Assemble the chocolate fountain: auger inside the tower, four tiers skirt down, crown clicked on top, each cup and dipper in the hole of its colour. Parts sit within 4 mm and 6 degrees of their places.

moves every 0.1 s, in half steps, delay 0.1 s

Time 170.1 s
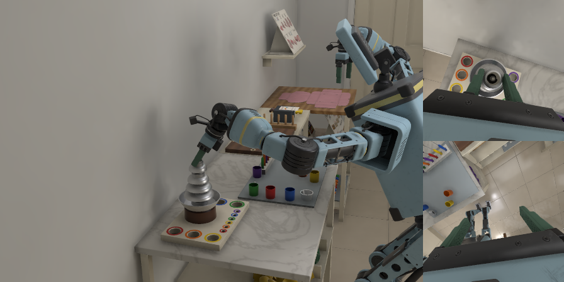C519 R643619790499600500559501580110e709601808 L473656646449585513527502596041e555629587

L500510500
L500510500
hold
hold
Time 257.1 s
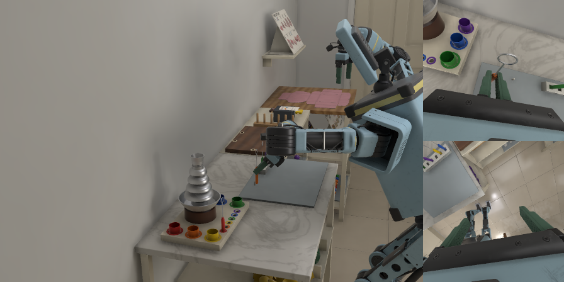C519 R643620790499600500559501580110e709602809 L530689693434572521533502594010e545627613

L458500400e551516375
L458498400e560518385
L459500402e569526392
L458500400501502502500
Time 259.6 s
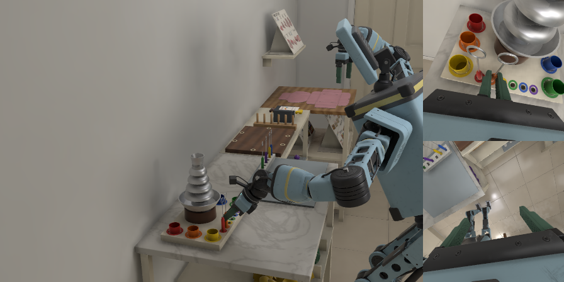C519 R643620790499600500559501580110e709601808 L497702624435573523536502593010e586643558

hold
hold
L500500500500500500515
L500500500500500500507
hold
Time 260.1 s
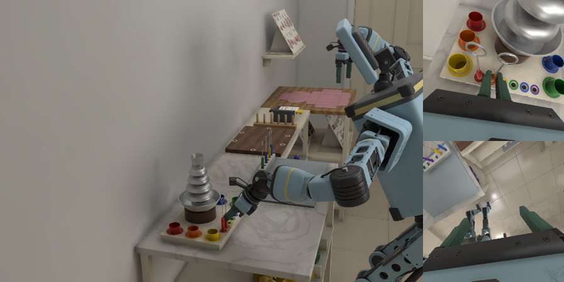C519 R643620790499600500559501580110e709601808 L497703624435573523536502593011e586643558

hold
hold
hold
hold
L525486493500500500505
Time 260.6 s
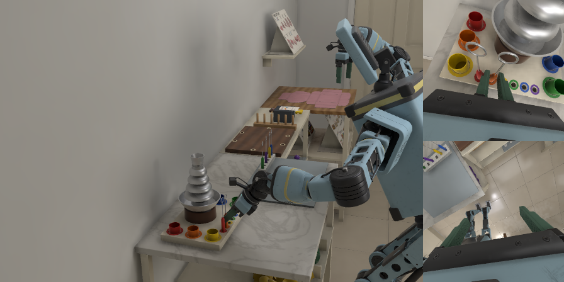C519 R643619790499600500559501580110e709601808 L497703624436573523536502593017e586643558

L547472490
L556472513
L551482546e504508499
L543490577
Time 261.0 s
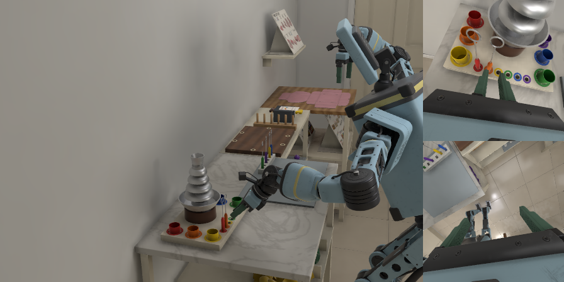C519 R644619790499600500559501580110e709601808 L506698626435573523536502593022e592644555

L541492598
L541494605
L541496605
L540496603
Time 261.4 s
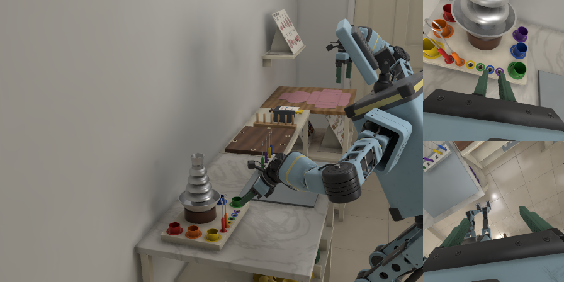C519 R643619790499600500559501580110e709601808 L515696646435572523536502593022e581641561

L541496605499500498500
L540496603
L541494605
L541494605e425474622
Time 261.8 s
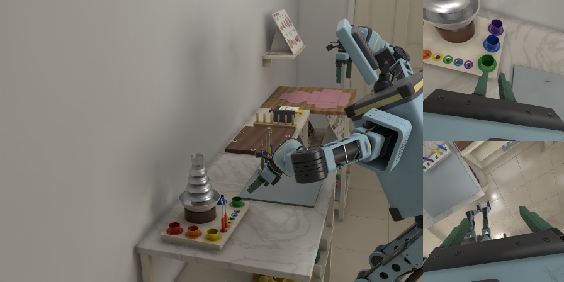C519 R643619790499600500559501580110e709601808 L524695669435573523536502593022e561634579

L540494603e437476627
L540494603e450482627
L540494603e462488628
L540494603500500500500e473490631
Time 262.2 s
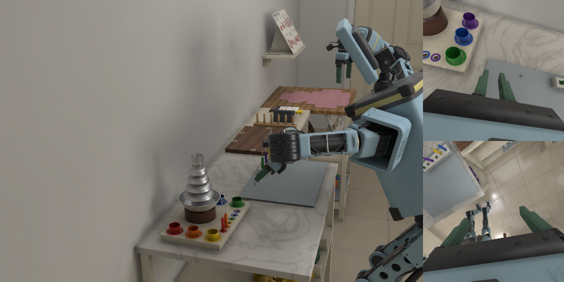C519 R643619790499600500559501580110e709601808 L533693692435573523536502593022e547629606

L540496603e483494628
L540494603e494498623
L541490605500500500500e506498621
L540492603e515500616
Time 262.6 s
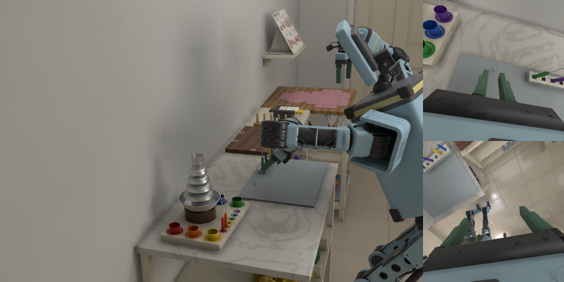C519 R643619790499600500559501580110e709602808 L542692715435572523535502594022e543628634

L540496603499500498500e522504612
L540498601e529508606
L541492605e537506604
L540494603e544506600
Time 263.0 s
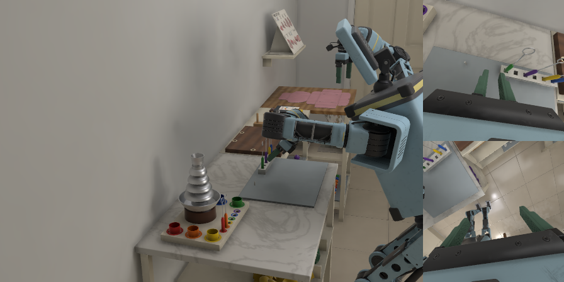C519 R643620790499600500559501580110e709601808 L551691737435573522535502594022e547629658

L540494603500500500500
L540492603
L540494601e560510585
L538496601e565510579
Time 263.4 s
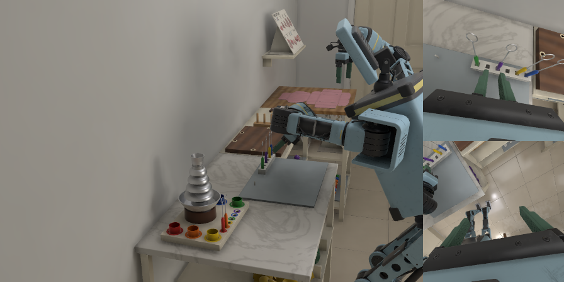C519 R643620790499600500559501580110e709601808 L560689760435573522534503594022e558631679

L529500592e564512569
L506514571
L484524546
L483520520
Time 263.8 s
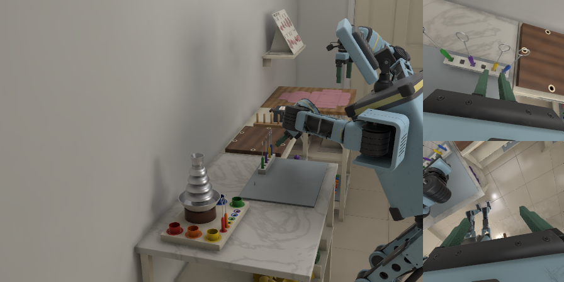C519 R644619790499600500559501580110e709601808 L564690776435573522534503594022e571634694

L491506505
L498500501
hold
L498502501
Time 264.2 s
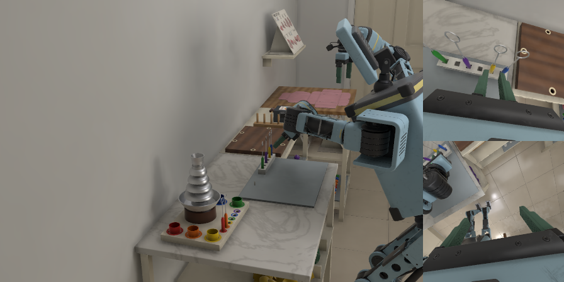C519 R644619790499600500559501580110e709601808 L562692779435573522535502594022e573636695

L488512501
L476522503500498500500
L471528506
L474528510
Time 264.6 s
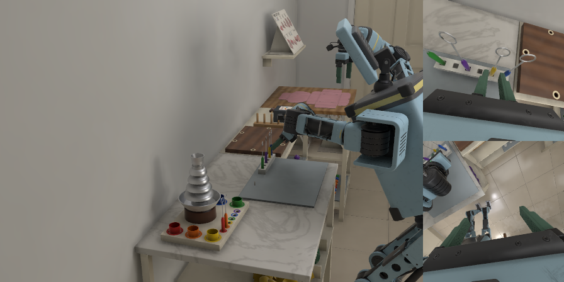C519 R643619790499600500559501580110e709601808 L559695779435573522534502594022e573637695

L479522506
L485514504
hold
L498502501
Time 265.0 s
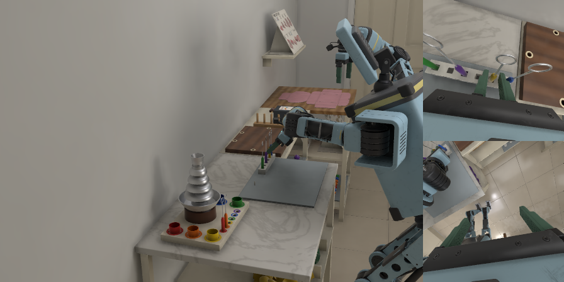C519 R643619790499600500559501580110e709601808 L555700781435573521534503594022e574641696

hold
hold
L500500500500500500486
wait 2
L500500500500500500496
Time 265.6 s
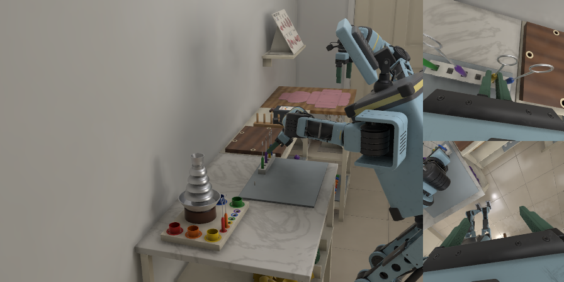C519 R643619790499600500559501580110e709601808 L554700781435573522534502594011e574641696

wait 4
L501474502
L502448499e492466494
L502438487e484456488
L506450469500500500500e471462473
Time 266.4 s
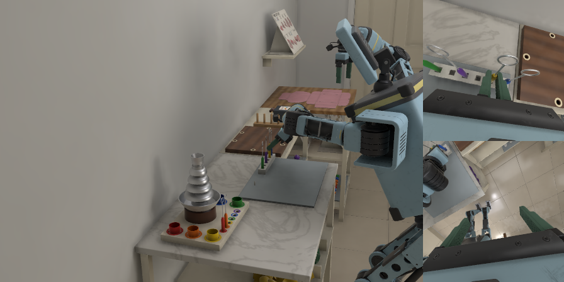C519 R643620790499600500559501580110e709601808 L555694781435573522534502594011e573638695

L509470439e453470453
L515490410500502500500e443476440
L515496396e442478431
L514498390
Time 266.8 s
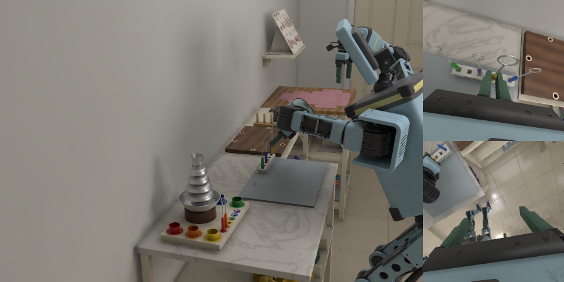C519 R643620790499600500559501580110e709601808 L557687769435572523535502594011e563631686

L509502389498500499500
L501502387
L488502389498500501500e459486416
L477504392e464484411
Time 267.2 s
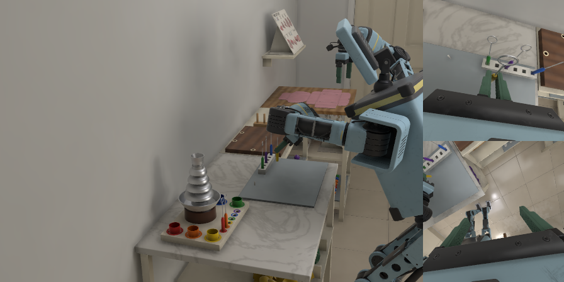C519 R644620790499600500559501580110e709601808 L559687745436573524536502593011e552628669

L467504393498502501500e467490399
L457504396e469496388
L451504402e476498382
L447506403500500500500e488500381
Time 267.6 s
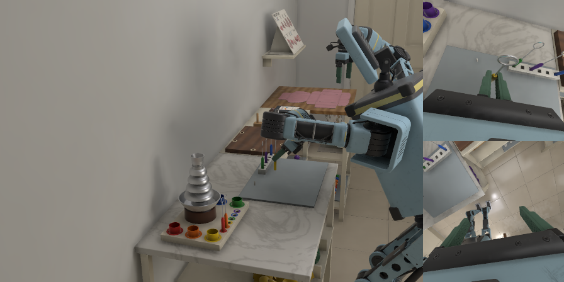C519 R643620790499600500559501580110e709601808 L552688722436573524537502593011e545626648

L445502406e497502376
L447504403e506502369
L447506403498502501500e518508368
L445500406e529510364
